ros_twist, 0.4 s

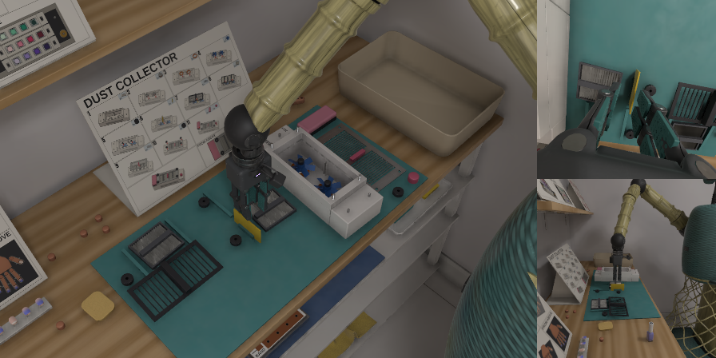R 674 42 96, 0 0 -100, 15 99 0, 30. Base. Camera 82 604 1124, 45 -47 -76, -73 -69 0

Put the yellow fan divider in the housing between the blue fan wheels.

twist: {linear: {x: -0.005, y: 0.027, z: -0.034}, angular: {x: -0.02, y: 0.00, z: 0.21}}
gripper: {position: 0.030}
cmd_vel: {linear: {x: 0.000, y: 0.000}, angular: {z: 0.000}}
